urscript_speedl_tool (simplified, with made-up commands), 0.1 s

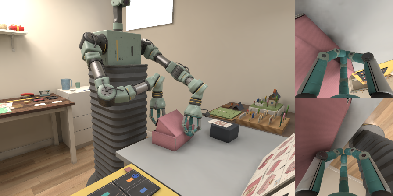R 64 362 950, 5 100 -1, -76 4 65, 5, tips 0 -11 147, 9 5 147, -9 5 147. L 212 376 826, -21 95 -23, 75 0 -66, 0, tips 0 10 143, 9 3 141, -2 -1 142. Base. Camera 1236, 0 22 97, 100 -1 0

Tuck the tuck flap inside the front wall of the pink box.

right: speedl(in_tool([-0.003, -0.014, 0.010, 0.00, 0.00, 0.00]), a=5)
right: rq_move(244)
right: set_thumb([0.000, 0.000, 0.000])
right: set_index([0.000, 0.000, 0.000])
right: set_middle([0.000, 0.000, 0.000])
left: speedl(in_tool([0.000, 0.000, 0.000, 0.00, 0.00, 0.00]), a=5)
left: rq_move(255)
left: set_thumb([0.000, 0.035, 0.012])
left: set_index([0.043, -0.021, 0.022])
left: set_middle([-0.052, -0.031, 0.032])
set_base([0.000, 0.000, 0.00])
